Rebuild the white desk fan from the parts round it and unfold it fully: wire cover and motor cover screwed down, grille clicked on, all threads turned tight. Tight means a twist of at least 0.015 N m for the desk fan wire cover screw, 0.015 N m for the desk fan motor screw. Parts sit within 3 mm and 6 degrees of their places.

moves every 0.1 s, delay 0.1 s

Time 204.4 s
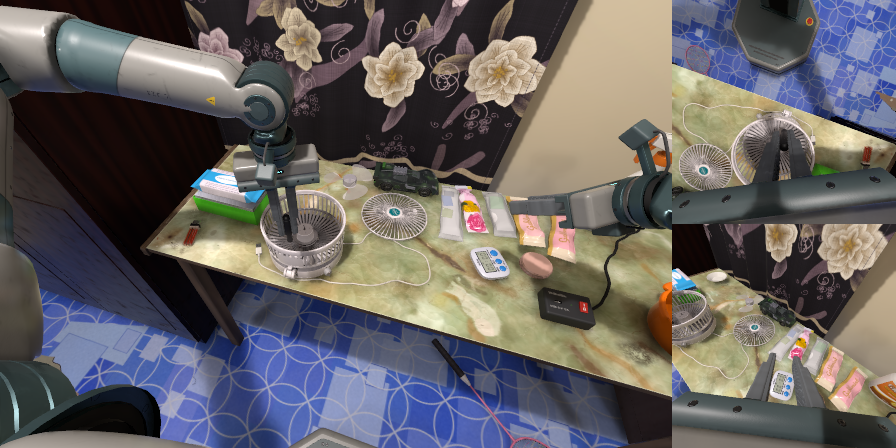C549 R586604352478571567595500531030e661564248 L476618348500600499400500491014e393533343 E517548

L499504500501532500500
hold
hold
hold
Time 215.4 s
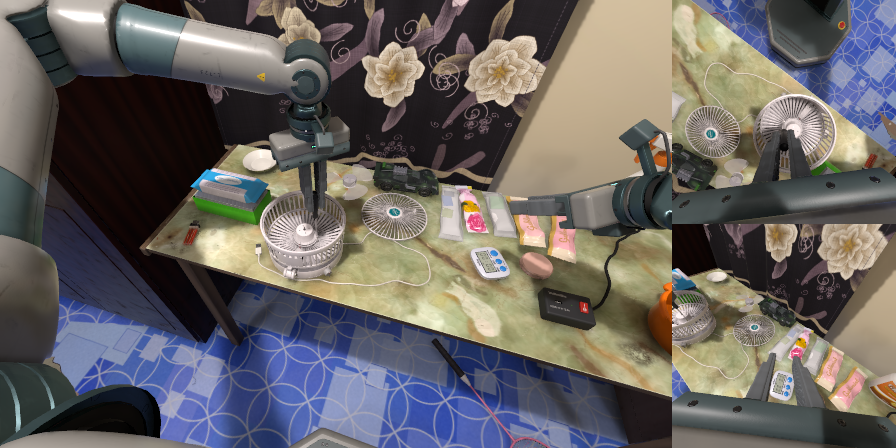C549 R586604352478571567595500531030e661563247 L489616363500600500423500436014e407531348 E517548

L499499500500426500500e504494500
L499499500500426500500
L500499500500426500500e505491500
L500499499500426500500
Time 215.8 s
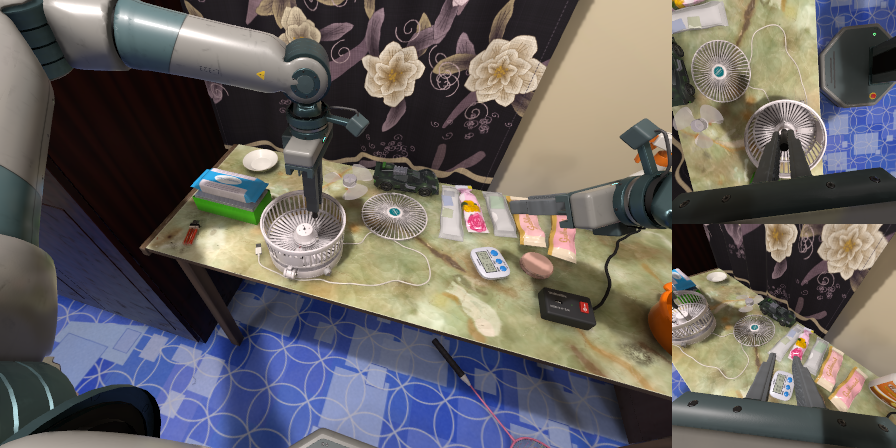C549 R586604352478571567595500531030e661563247 L489616363500600500496500400014e407529348 E517548

L499500499500426500500
L499499499500426500500e504492499
L499499499500426500500
L499499499500426500500
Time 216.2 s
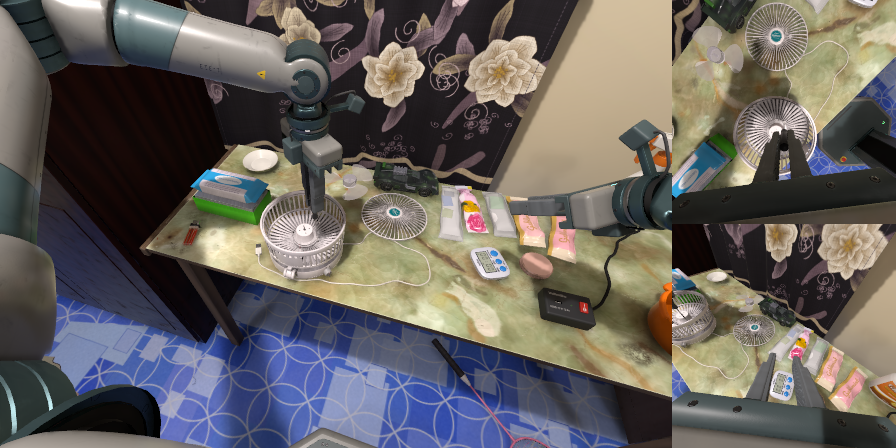C549 R586604352478571567595500531030e661563247 L489616363500600500572500431014e408526348 E517548

L499499499500426500500e505490499
L499499499500426500500
L500499499501426500500
L499500499500426500500e507491499
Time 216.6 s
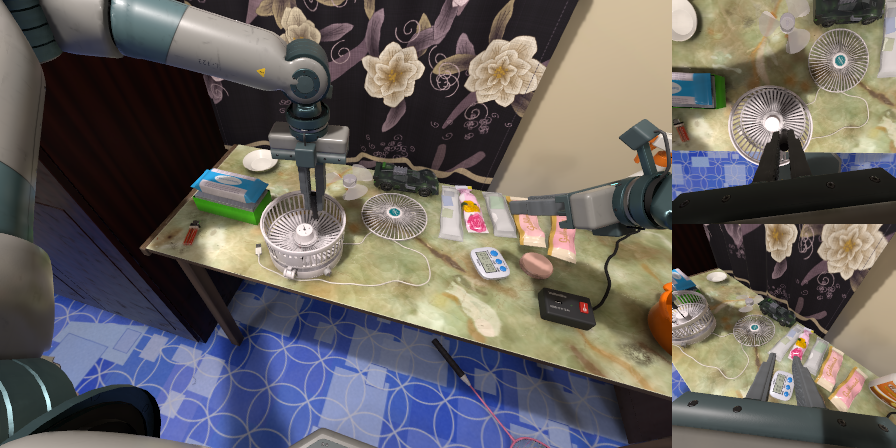C549 R586604352478571567595500531030e661564247 L489617363500600500600500508014e409523347 E517548

L500499500500426500500
L499499500500426500500
L499499499500426500500e507488498
L499499499500427500500
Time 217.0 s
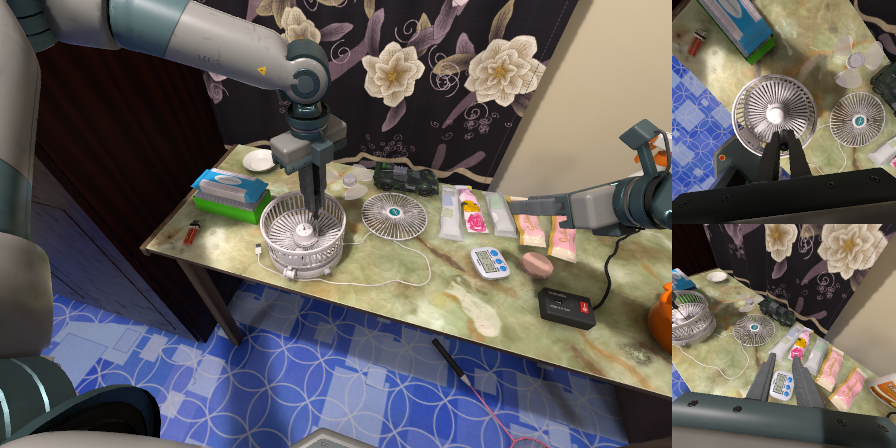C549 R586604352478571567595500531030e661563247 L489616363500600500569500573014e410520347 E517548

L499500499500443500500
L500502499500466500500
L499503499
L499503499
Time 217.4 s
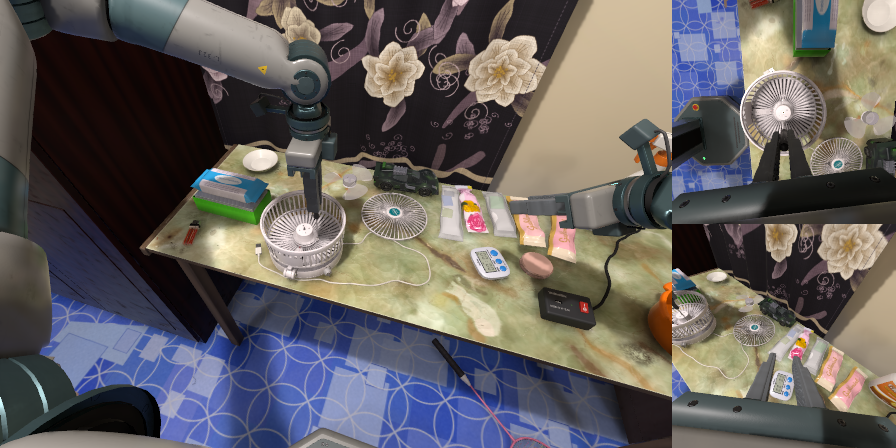C549 R586604352478571567595500531030e661563247 L489617363500600500516500599014e412517346 E517548

L499503499
L499502499
L499502499
L499502499
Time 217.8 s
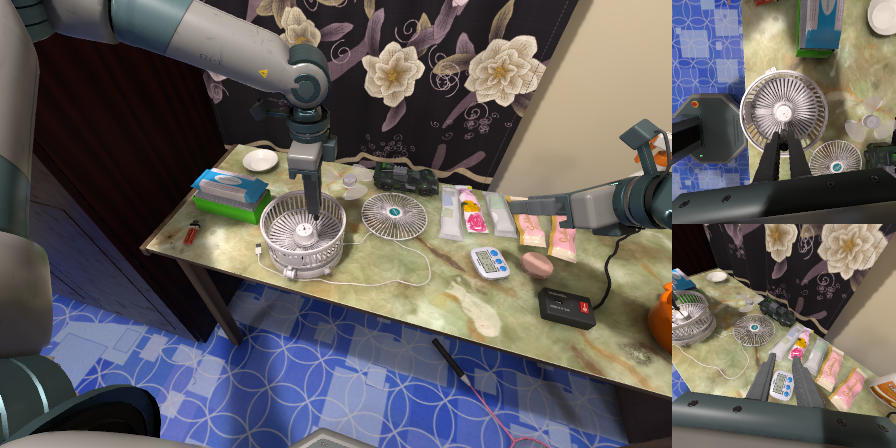C549 R586604352478571567595500531030e661563247 L489618363500600500515500599014e412518346 E517548

hold
hold
L500501500500523500500
L500501500500546500500e493521505
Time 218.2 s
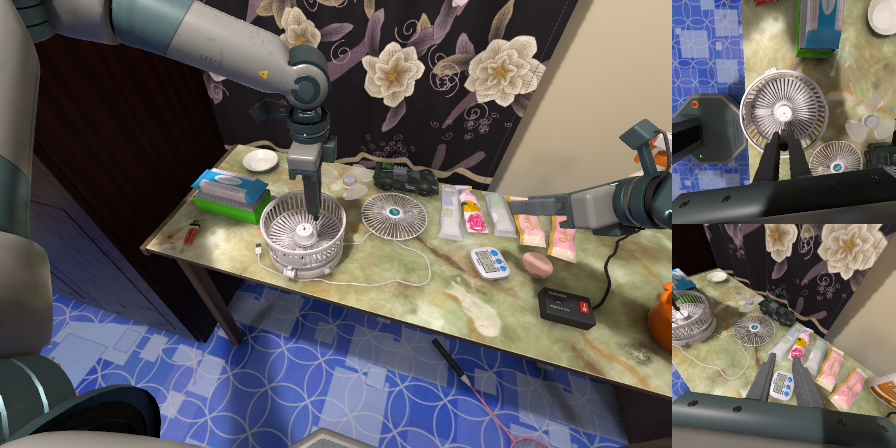C549 R586604352478571567595500531030e661563247 L489618363500600500519500598014e412518346 E517548

L500502500500565500500
L499502500500572499500
L499502499500574499500
L499502499500575499500e497515503
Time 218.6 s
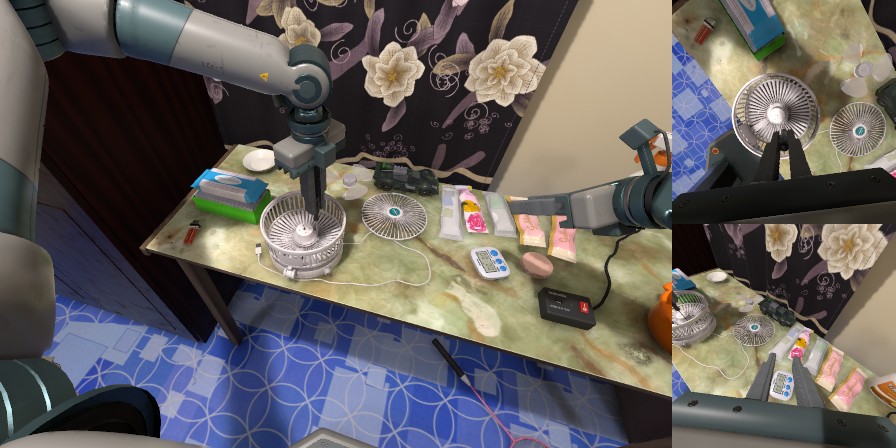C549 R586604352478571567595500531030e661563247 L489618363500600500581500558014e409525348 E517548

L499502499500575500500
L499502499500575500500e498509502
L499502499500575500500
L499502499500574500500
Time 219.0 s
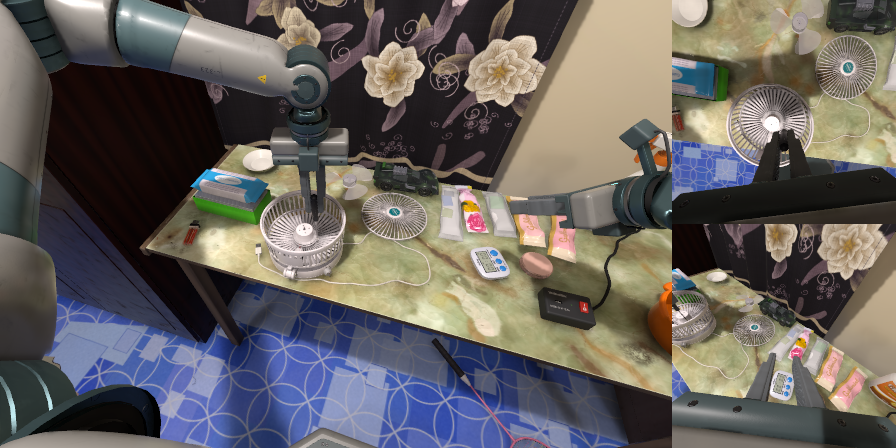C549 R586604352478571567595500531030e661563247 L489618363500600500599500488014e408527348 E517548

L499502499500574500500e499509502
L499502499500575500500
L499502499500575500500
L499502499500575500500e500509502
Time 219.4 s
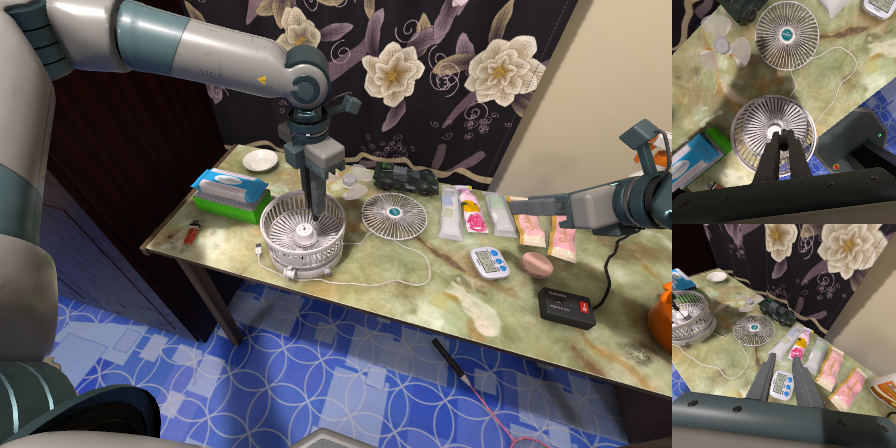C549 R586604352478571567595500531030e661563247 L489618363500600500558500418014e408529348 E517548

L499502500500575500500
L499502500500575500500
L499502500500575500500e500508502
L499502500501574500500
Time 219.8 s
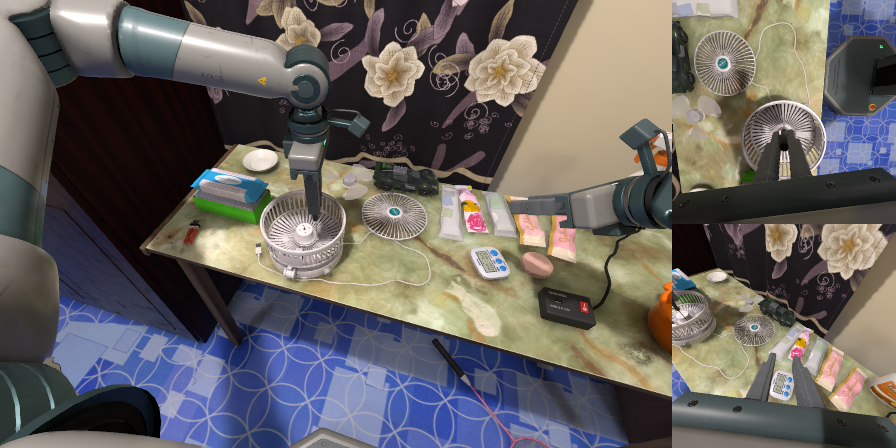C549 R586604352478571567595500531030e661563247 L489618363500600500477500403014e407532349 E517548

L499502500501574500500
L499502500501574500500e499506501
L499502500501575500500
L499502500501575500500
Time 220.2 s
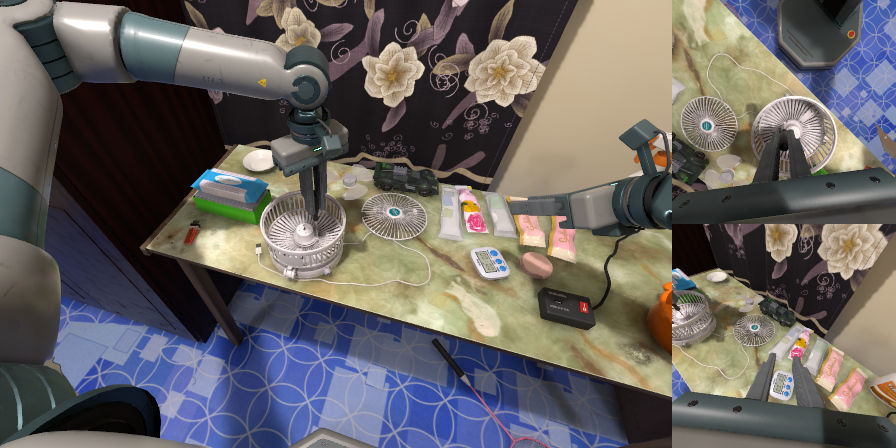C549 R586604352478571567595500531030e661563247 L489618363500600500408500461014e407534349 E517548

L499502500501575500500e499506501
L499502500501575500500
L499502500501575500500
L499502500501575500500e499507501
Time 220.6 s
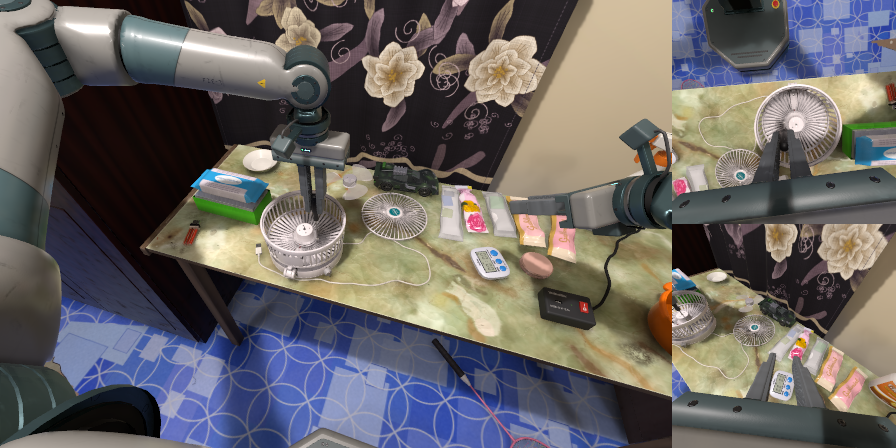C549 R586604352478571567595500531030e661563247 L489618363500600500406500533014e406535349 E517548

L499502500500574500500
L499502500500558500500
L499502500500535500500
hold
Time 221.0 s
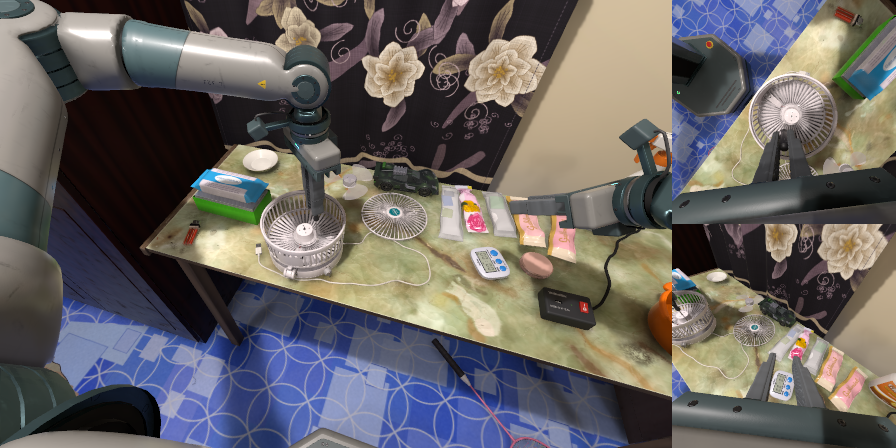C549 R586604352478571567595500531030e661563247 L489618363500600500454500589014e406537350 E517548

hold
hold
hold
L500499500
L500496500501497500500
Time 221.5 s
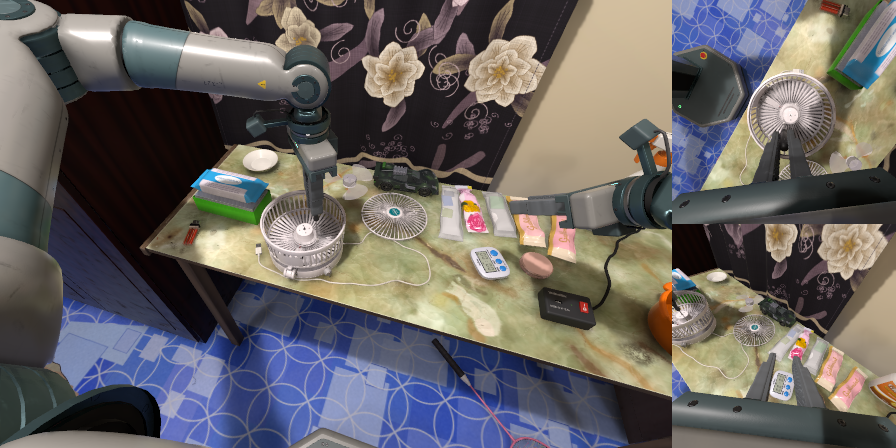C549 R586604352478571567595500531030e661563247 L489618363500600499461500592014e406538350 E517548

L500495499501477500500e502494500
L500494499501454499500e501492499
L499495498500437499500e502492499
L499497499500430499500e501494499
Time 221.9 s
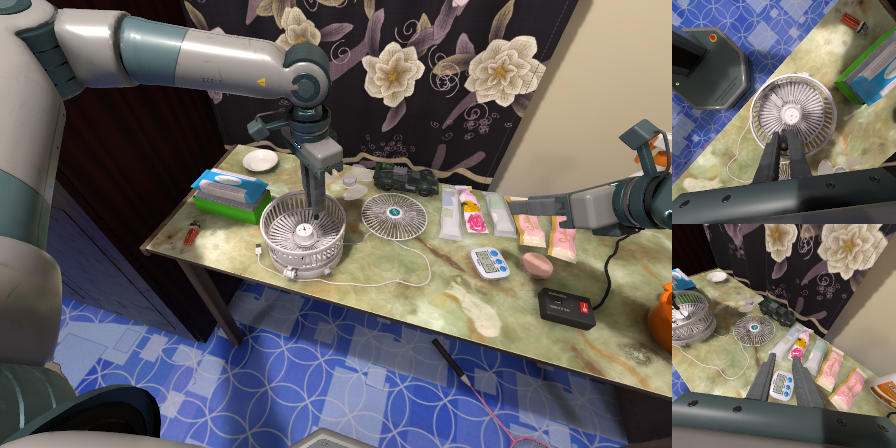C549 R586604352478571567595500531030e661563247 L489617363500600500428500570014e406536349 E517548

L500497499500427500500
L500498499500426500500
L500499499500426500500e502494500
L499499499500426500500
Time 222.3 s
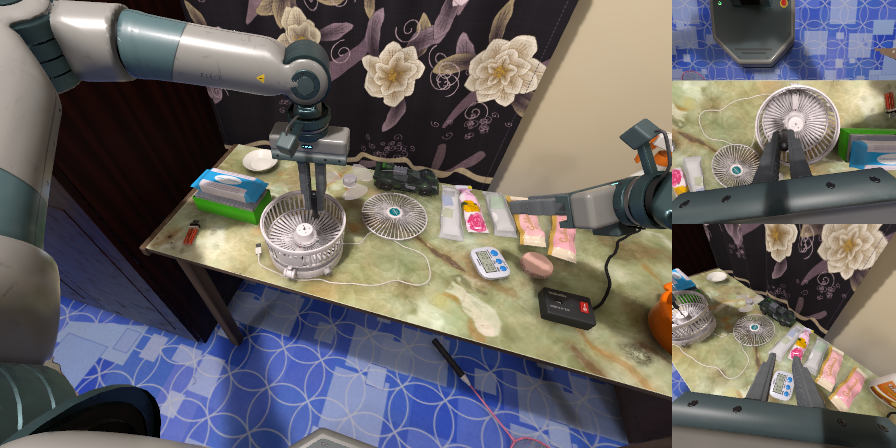C549 R586604352478571567595500531030e661563247 L489616363500600500400500504014e406534349 E517548

L499499499500426500500
L500499499500426499500e504495500
L500499499500426499500
L500499500500426499500e502492499
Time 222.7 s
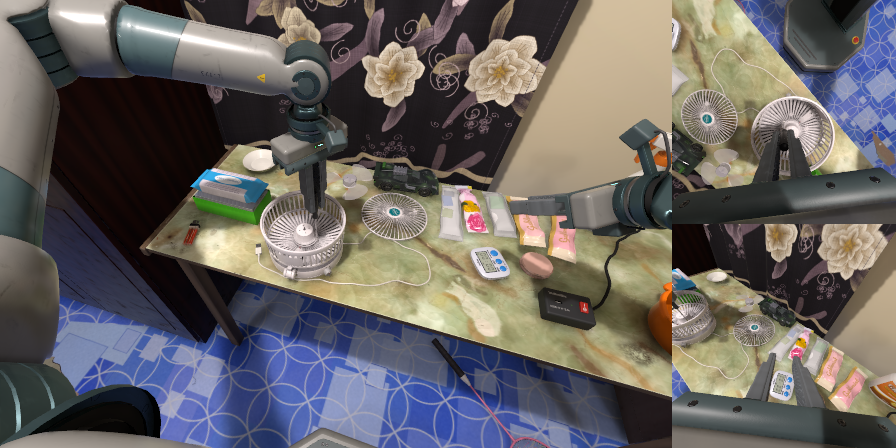C549 R586604352478571567595500531030e661563247 L489617363500600500430500429014e407532349 E517548

L499499499500426500500
L499499500500426500500
L500499499500426500500e504494500
L499499499500426500500
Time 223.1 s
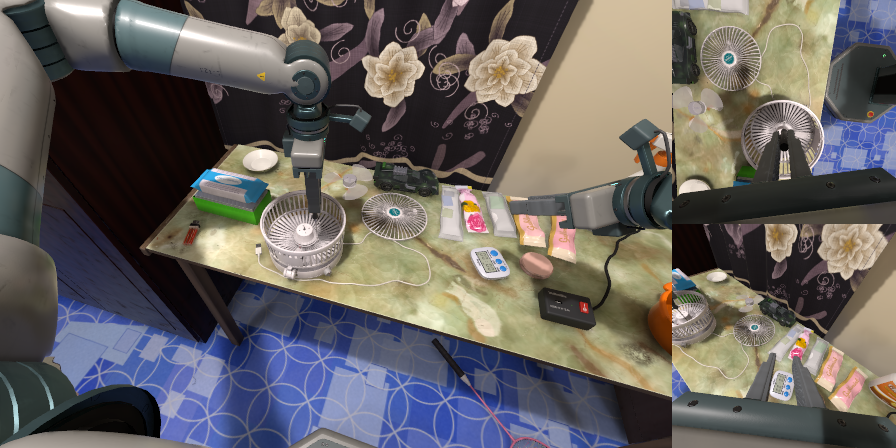C549 R586604352478571567595500531030e661563247 L489617363500600500507500400014e407530348 E517548

L499499499500426500500e504491499
L499499499500426500500
L499499500500426500500
L499499500500426500500e504492499
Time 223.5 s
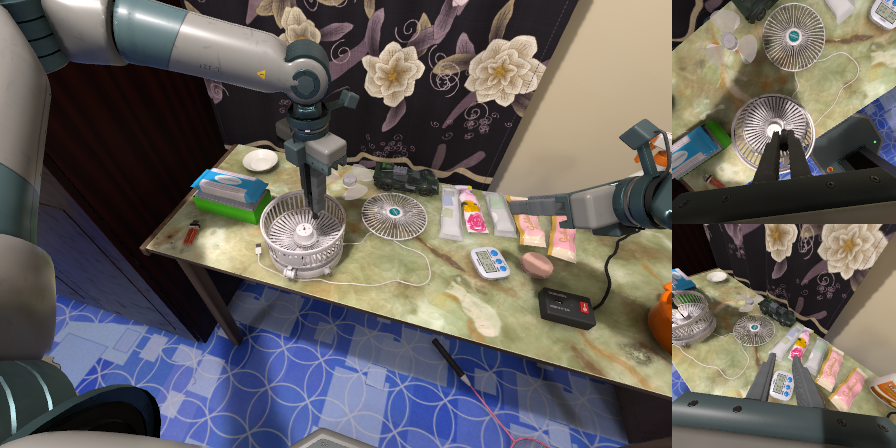C549 R586604352478571567595500531030e661563247 L489616363500600500585500447014e408526348 E517548

L499499500500426500500
L500499499500426500500
L500499499500426500500e506490499
L499500499500426500500
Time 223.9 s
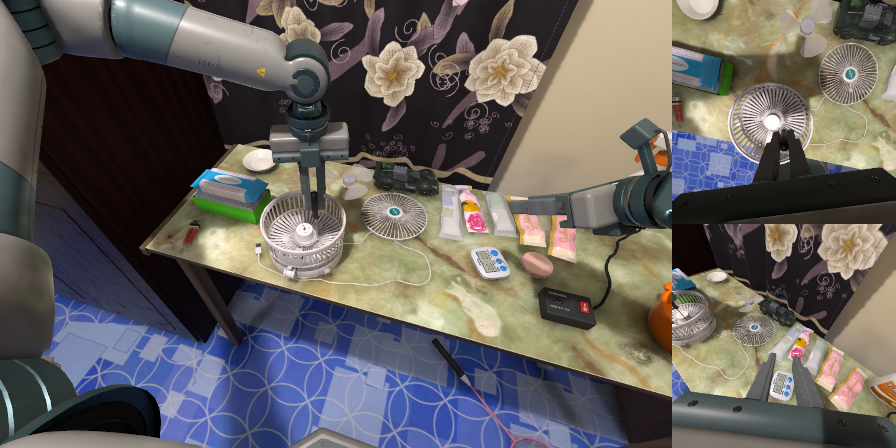C549 R586604352478571567595500531030e661563247 L489616363500600500598500518014e409524347 E517548

L499499499500426500500
L499499499500426500500
L499499499500427500500e507489499
L499500499500443500500
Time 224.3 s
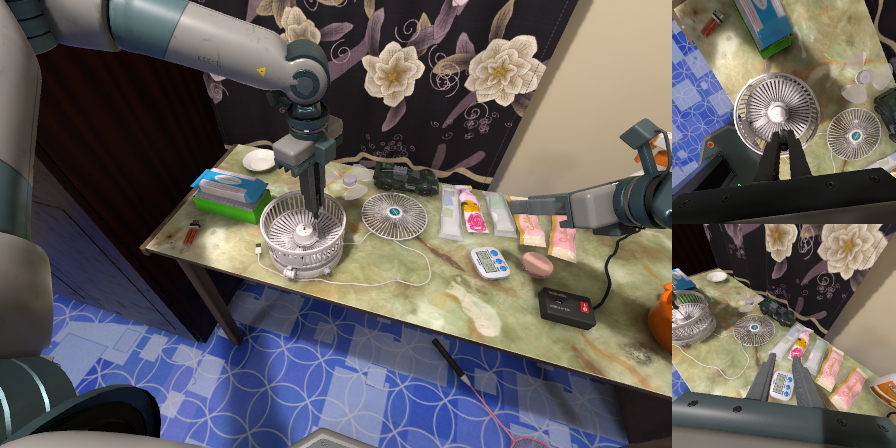C549 R586604352478571567595500531030e661563247 L489617363500600500543500590014e410520346 E517548

L499502499500466500500
L500503498
L500504499
L500503499500499500500
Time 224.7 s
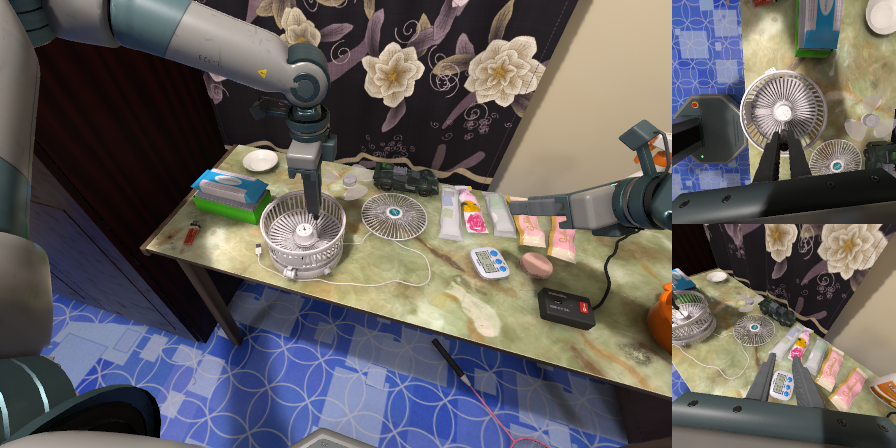C549 R586604352478571567595500531030e661564247 L489618363500600500515500599014e411519346 E517548

L499503499
L499502499
L499503499
hold
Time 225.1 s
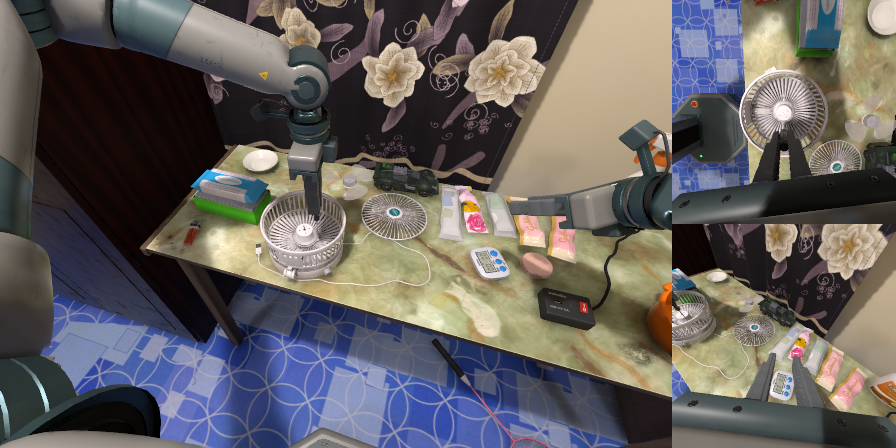C549 R586604352478571567595500531030e661564247 L489618363500600500514500599014e411519347 E517548

hold
L499499499
L499496499
L499495499
L499494499
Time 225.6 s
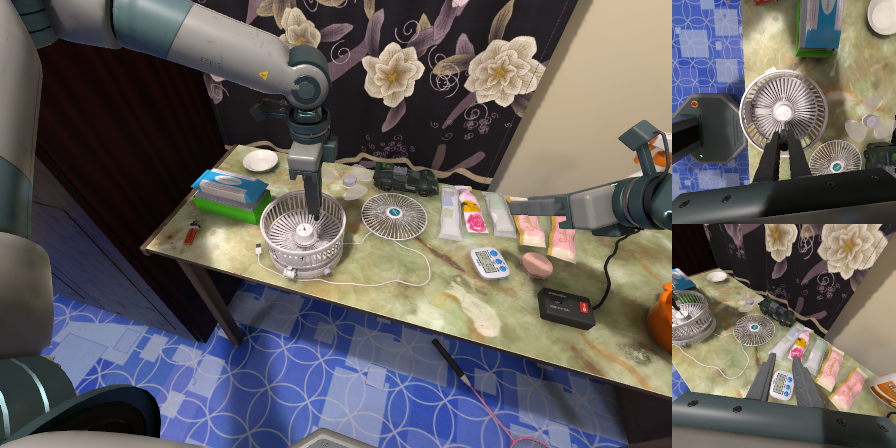C549 R586604352478571567595500531030e661564247 L489618363500600500514500599014e411519346 E517548

L499497499
L499500499
L499503500
L500504500
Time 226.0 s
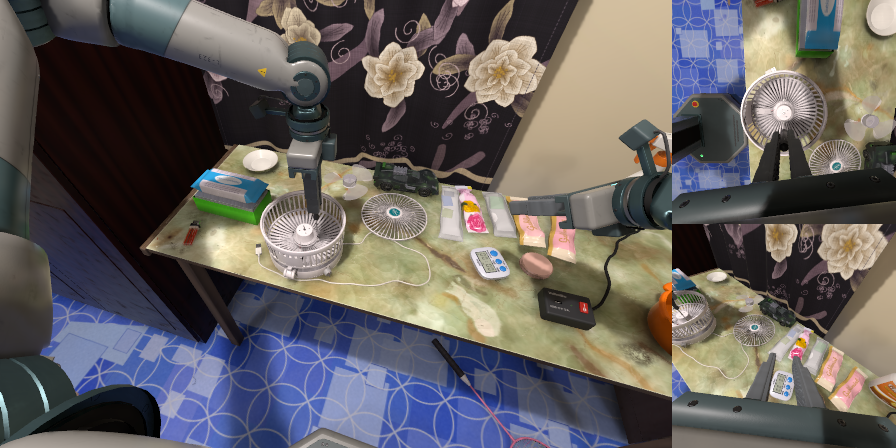C549 R586604352478571567595500531030e661563247 L489617363500600500515500599014e411519346 E517548

L500503499
L500502499
L499502499
L499503499
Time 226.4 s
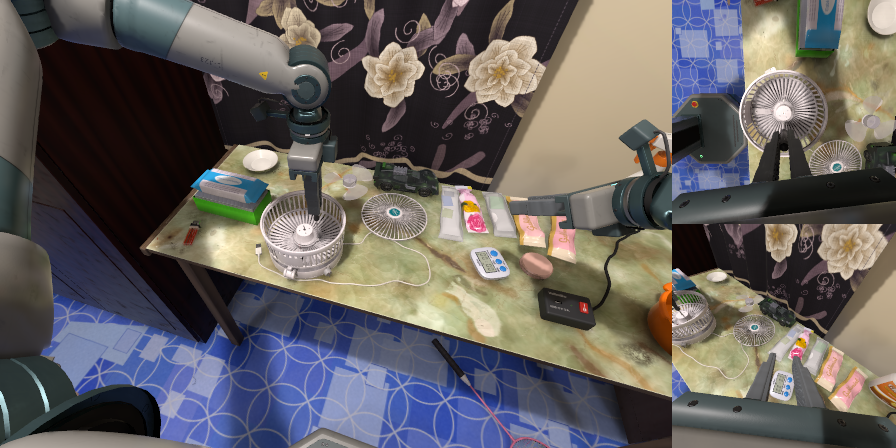C549 R586604352478571567595500531030e661564247 L489618363500600500515500599014e411519347 E517548

hold
hold
L499499499
L499496499
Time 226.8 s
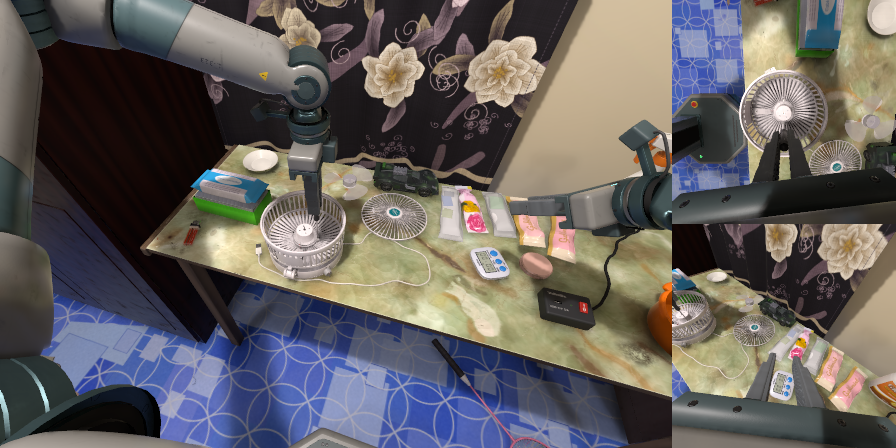C549 R586604352478571567595500531030e661564247 L489618363500600500515500599014e411520347 E517548

L499495499
L499494499
L499497499
L499501499
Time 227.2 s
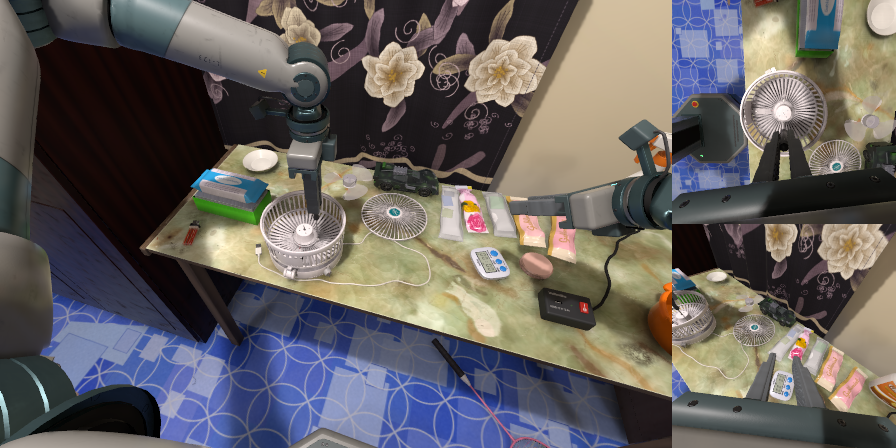C549 R586604352478571567595500531030e661563247 L489617363500600500515500599014e411519346 E517548

L499503499
L499504499
hold
L500502499
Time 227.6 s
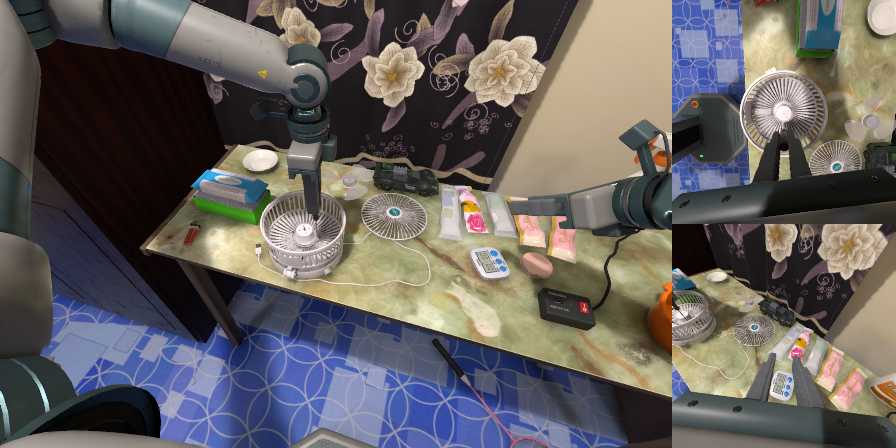C549 R586604352478571567595500531030e661563247 L489618363500600500515500599014e411519346 E517548

L500502499
hold
hold
hold
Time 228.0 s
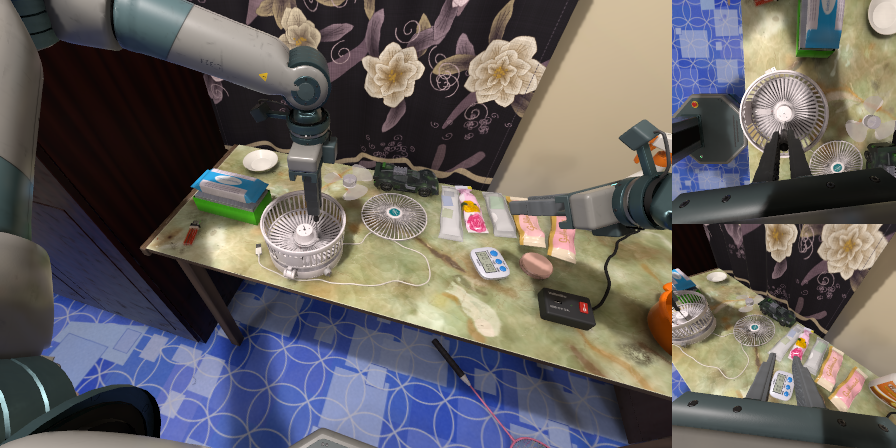C549 R586604352478571567595500531030e661564247 L489619363500600500515500599014e411520347 E517548

L499502499500523500500
L499502499500546500500
L499502499500565500500e493524505
L499502500500572500500
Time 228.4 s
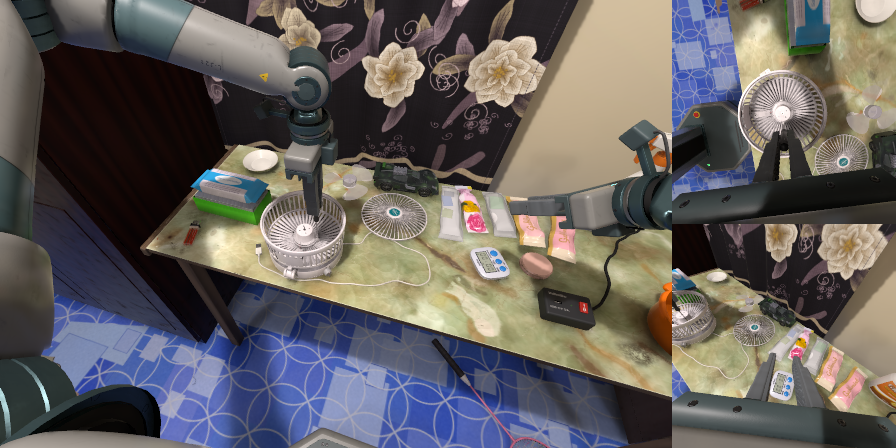C549 R586604352478571567595500531030e661564247 L489619363500600500542500591014e410522347 E517548

L499502500500574500500
L499502500499574499500
L499503499500574500500e497512502
L499503499500575500500
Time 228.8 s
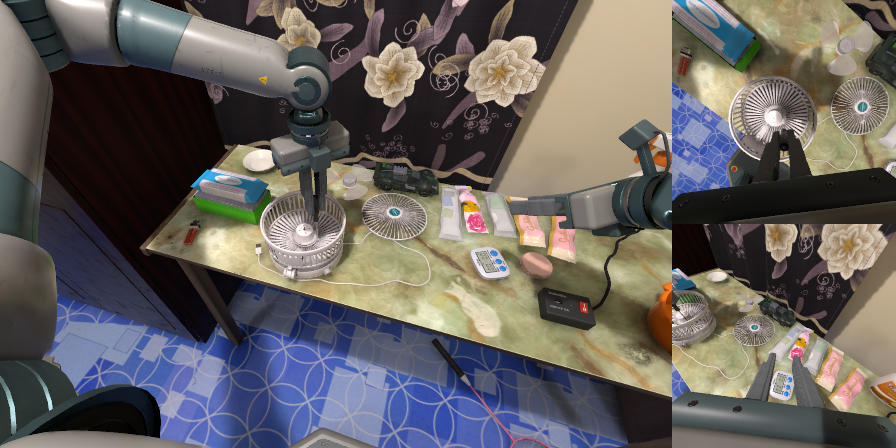C549 R586604352478571567595500531030e661564247 L489619363500600500592500540014e409527348 E517548

L499503499500575500500e500509502
L499503499500575500500
L499503499500574500500
L499503499500574500500e499509502
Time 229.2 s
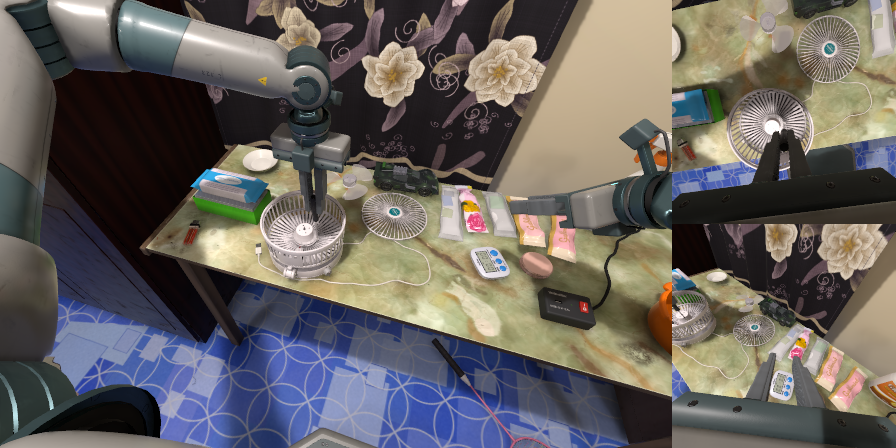C549 R586604352478571567595500531030e661563247 L489618363500600500591500458014e408529349 E517548

L499503499500575500500
L498503500499575500500
L498503500499575500500e498508501
L498503500500574500500
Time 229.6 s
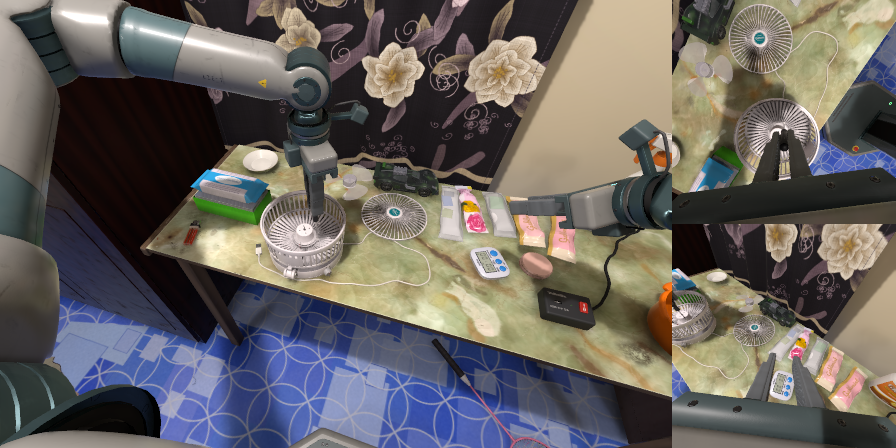C549 R586604352478571567595500531030e661564247 L489619363500600500529500404014e407532349 E517548

L498503499500574500500
L499503499501574500500e501508502
L499503499500575500500
L499503500500575500500
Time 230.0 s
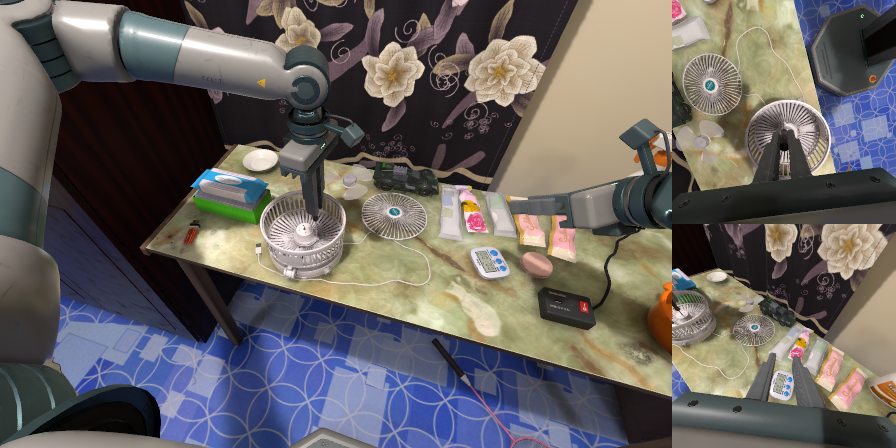C549 R586604352478571567595500531030e661563247 L489619363500600500440500420014e407534349 E517548

L499503500500575500500e499507501
L499503500500575500500
L499503500500575500500
L499503500500574500500e499506501
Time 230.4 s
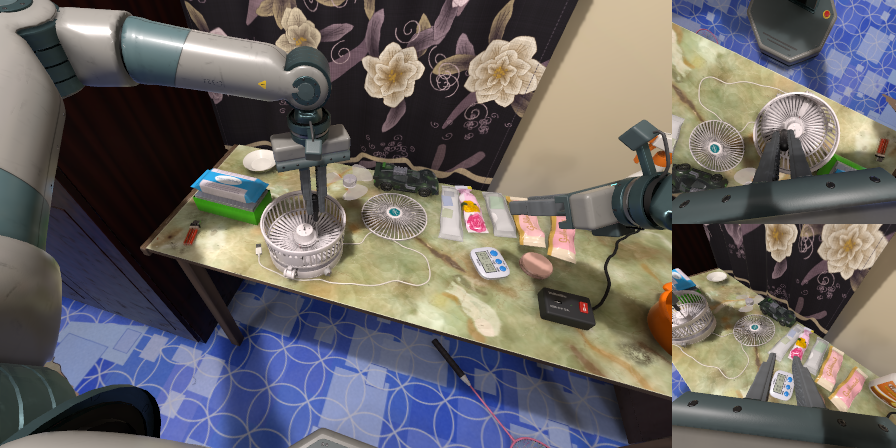C549 R586604352478571567595500531030e661564247 L489619363500600500402500482014e407536350 E517548

L499503500500574499500
L499503500500574499500
L499503499501574499500e500507501
L499503499501558500500
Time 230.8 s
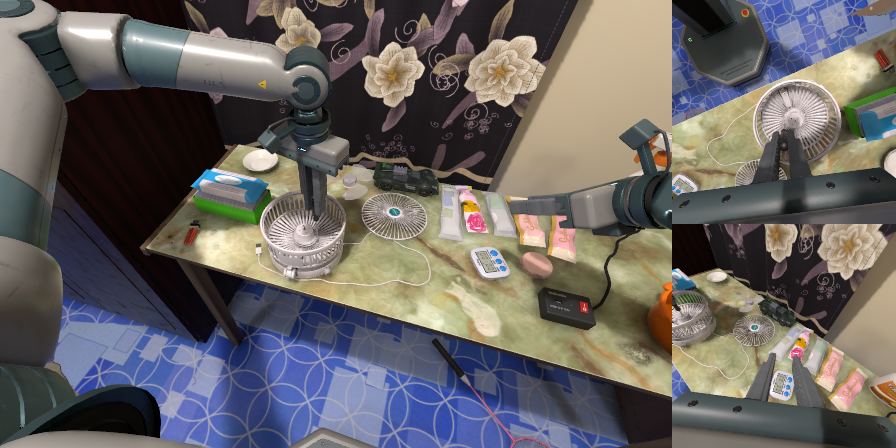C549 R586604352478571567595500531030e661563248 L489619363500600499427500569014e406538350 E517548

L499503499501536500500
hold
L499503500500505499500
hold
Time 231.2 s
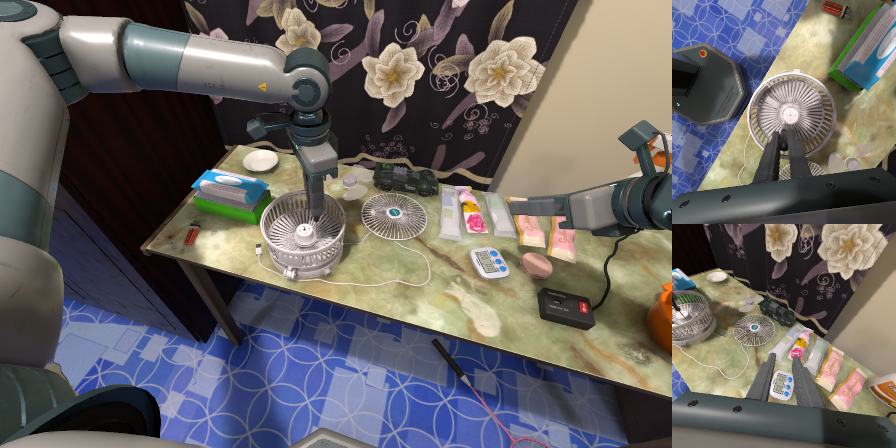C549 R586604352478571567595500531030e661564247 L489619363499600500461500592014e406538350 E517548

hold
hold
L499499499
L499496499500496500500
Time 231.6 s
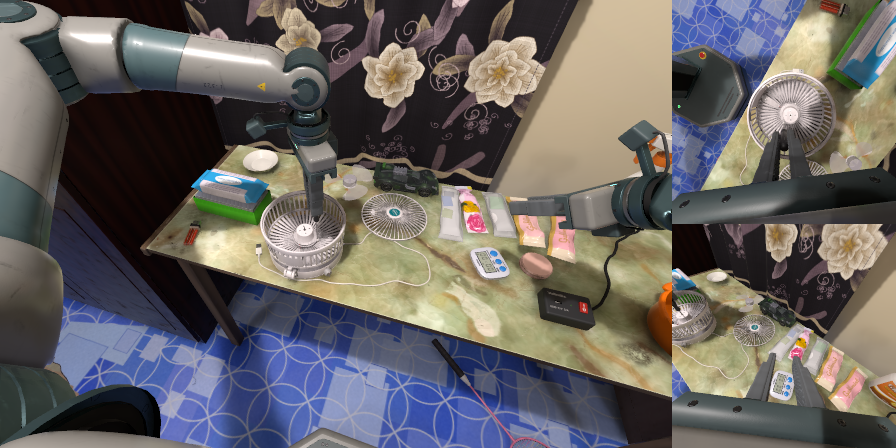C549 R586604352478571567595500531030e661564247 L489619363500600500461500592014e406538350 E517548

L499495499500477500500
L499494499500454500500e500493499
L499495499500437500500e500493499
L499496499500429500500e501492499
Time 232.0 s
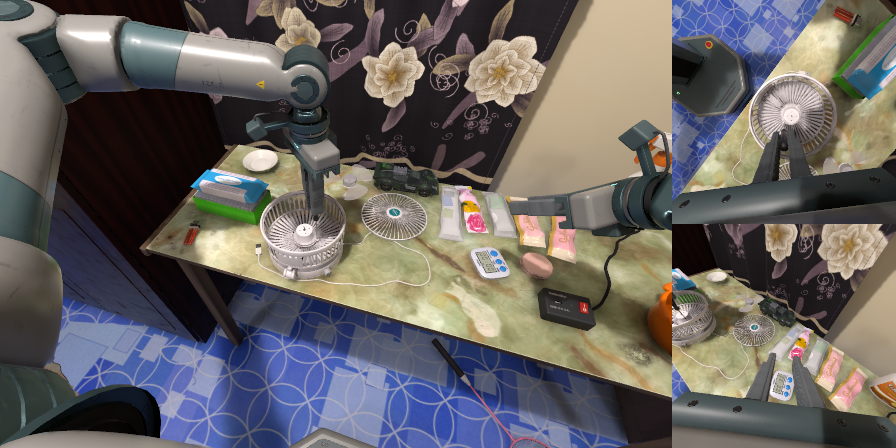C549 R586604352478571567595500531030e661563247 L489618363500600500443500582014e406538349 E517548

L499498499500427500500e502495500
L500499499500426500500
L500499499500426500500
L500499499500426500500e503495500
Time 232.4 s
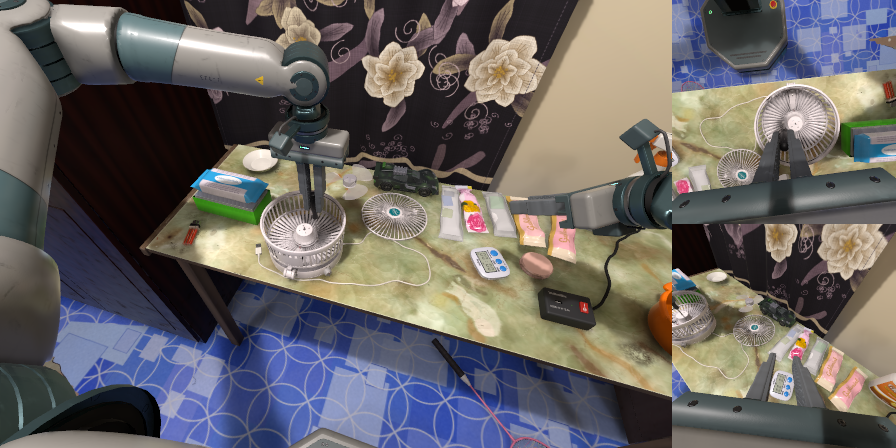C549 R586604352478571567595500531030e661563247 L489617363500600500401500515014e406535349 E517548

L499499499500426500500
L499499499500426500500
L500499499500426500500e503493500
L500499500500426500500
